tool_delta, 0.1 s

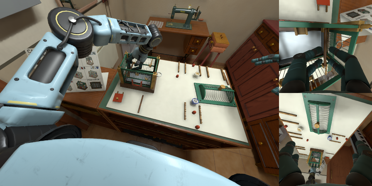R 540 302 278, -44 89 10, -5 9 -99, 112, tips 19 -79 123, 19 79 123, -19 79 123, -19 -79 123. L -43 408 471, -47 87 14, -85 -49 20, 15, tips 19 16 131, 19 -16 131, -19 -16 131, -19 15 132. Base. Head 14 57. Camera 563, 0 84 54, 100 0 0

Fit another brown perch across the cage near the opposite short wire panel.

R500500500i500501500m500500501r500500500 L500500482500500500508t500504500i500496500m500495500r500505500 B500500500
